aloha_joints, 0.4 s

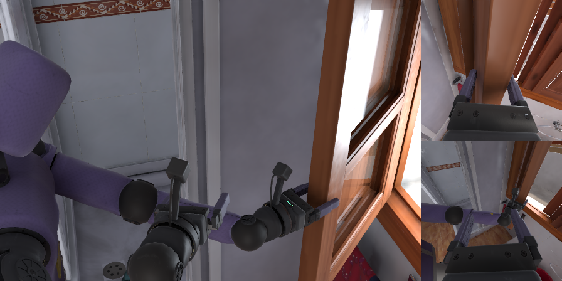R joints 43 50 4 132 -82 69 -5, 315 -110 1381, 51 84 -19, 86 -49 13, 68. L joints 63 -13 -49 41 -51 -60 -95, 587 16 1223, 94 34 0, 34 -94 0, 53. Torso joints 539. Camera 178 -733 1932, 20 80 -57, 97 -25 -1
[1.098, -0.225, -0.850, 0.710, -0.898, -1.054, -1.656, 0.78, 0.755, 0.880, 0.076, 2.308, -1.432, 1.199, -0.080, 1.00, 0.539]

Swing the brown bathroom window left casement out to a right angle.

[0.956, -0.058, -0.833, 1.093, -0.825, -1.088, -1.829, 0.64, 0.758, 0.880, 0.072, 2.311, -1.435, 1.198, -0.076, 1.00, 0.539]
